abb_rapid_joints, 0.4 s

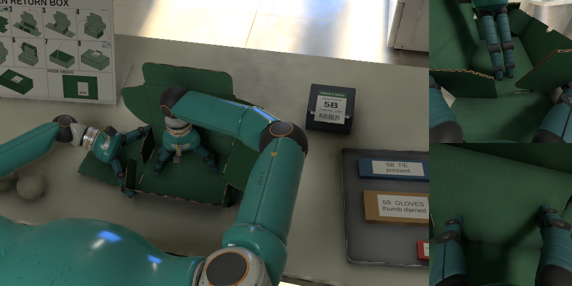R joints 108 31 -83 77 88 -79 -34, 536 14 17, 0 0 -100, -24 97 0, 126, tips 0 -76 145, 12 74 147, -12 73 147. L joints 57 55 -38 82 132 -58 -5, 526 105 29, 1 -94 -34, -99 4 -13, 126, tips 0 102 125, 12 -106 126, -12 -103 128. Torso joints 381. Base. Camera -245 -333 1061, 63 21 -75, 25 -97 -6
T_ROB_R: MoveAbsJ [108.4,31.1,-82.8,77.0,87.5,-79.2,-34.0], vmax, fine, tool0;
T_ROB_R: g_MoveTo 126.1;
T_ROB_R: Set_thumb [0.0,-75.8,145.4];
T_ROB_R: Set_index [11.5,73.5,147.1];
T_ROB_R: Set_middle [-11.5,72.9,146.5];
T_ROB_L: MoveAbsJ [57.4,54.9,-38.2,82.5,131.9,-58.3,-4.7], vmax, fine, tool0;
T_ROB_L: g_MoveTo 126.1;
T_ROB_L: Set_thumb [0.0,102.2,125.3];
T_ROB_L: Set_index [11.5,-105.6,125.8];
T_ROB_L: Set_middle [-11.5,-102.6,128.3];
Set_torso [381.1];
Set_base [0.0,0.0,0.0];

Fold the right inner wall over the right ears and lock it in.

T_ROB_R: MoveAbsJ [108.1,30.5,-83.4,76.2,86.9,-79.0,-33.7], vmax, fine, tool0;
T_ROB_R: g_MoveTo 117.3;
T_ROB_R: Set_thumb [0.0,-70.9,147.4];
T_ROB_R: Set_index [11.5,70.9,148.4];
T_ROB_R: Set_middle [-11.5,67.5,148.3];
T_ROB_L: MoveAbsJ [57.1,54.8,-38.4,83.1,131.7,-57.3,-4.2], vmax, fine, tool0;
T_ROB_L: Set_thumb [0.0,102.1,125.2];
T_ROB_L: Set_index [11.5,-99.2,130.5];
T_ROB_L: Set_middle [-11.5,-102.0,128.0];
